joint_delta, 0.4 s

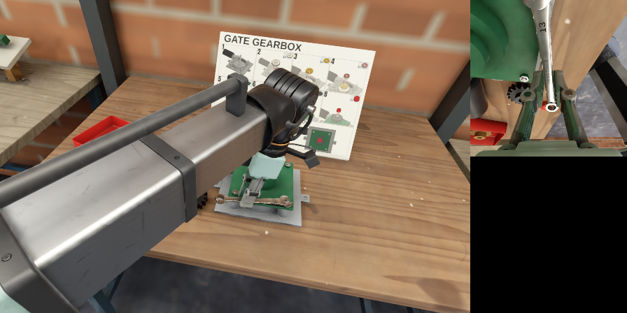R joints 1 89 108 108 5 -101 43, 682 12 83, -19 9 -98, -68 -73 6, 13. Torso joints 682. Base. Camera 384 -172 512, 59 44 -68, 64 -76 6

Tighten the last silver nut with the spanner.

R501500495495495500436487 B500500500
